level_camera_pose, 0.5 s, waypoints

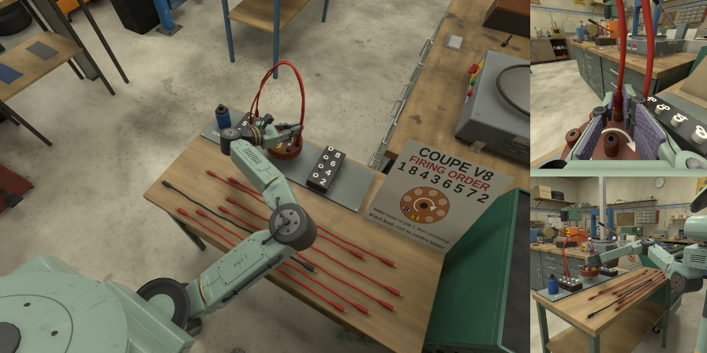R 102 704 610, 89 21 40, 41 0 -91, 14. Base. Camera 851, -1 86 51, 100 1 0
R525676403589521540541500409014 B500500500

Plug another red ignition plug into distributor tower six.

R526676403589523540541500409000
